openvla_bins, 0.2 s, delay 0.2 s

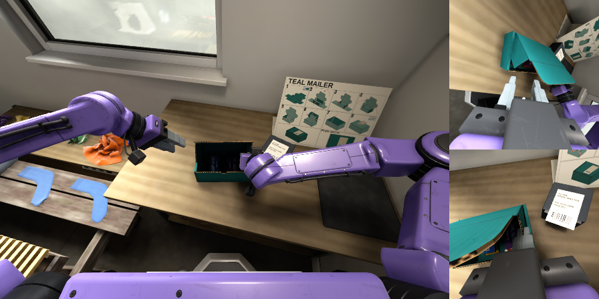R 97 27 612, 0 -13 99, 100 5 0, 2. L -149 -14 504, 52 29 80, 84 -36 -41, 35. Base. Head 0 52. Camera 635, 0 -62 -79

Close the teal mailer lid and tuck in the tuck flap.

128 128 128 128 128 128 1 129 127 128 109 142 111 104 128 128 128 128 128
